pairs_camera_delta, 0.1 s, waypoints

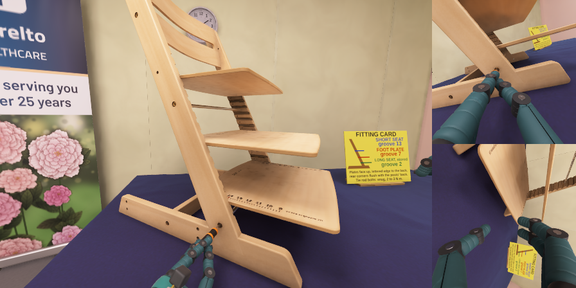R 389 77 307, -25 37 90, -16 -93 34, 46, tips 0 -32 145, 12 31 147, -12 31 146. L -12 224 359, 44 -16 88, 85 38 -36, 0, tips 0 -9 148, 12 -16 157, -12 -35 158. Base. Head 0 9. Camera 361, 0 -99 -15

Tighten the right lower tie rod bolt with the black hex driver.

R: position x=+0 y=+0 z=+1 rotation rx=-0.1 ry=+0.1 rz=-0.1 grip=+1 thumb thumb_x=+0 thumb_y=+1 thumb_z=+0 index index_x=+0 index_y=+1 index_z=+0 middle middle_x=+0 middle_y=+0 middle_z=+0 | L: position x=+1 y=+1 z=+4 rotation rx=+3.0 ry=-1.0 rz=+6.6 thumb thumb_x=+0 thumb_y=-37 thumb_z=-33 index index_x=+0 index_y=+11 index_z=-2 middle middle_x=+0 middle_y=+65 middle_z=-21 | base forward=+0 left=+0 turn_left=+0.0 | head pan=-0.3 tilt=-0.1
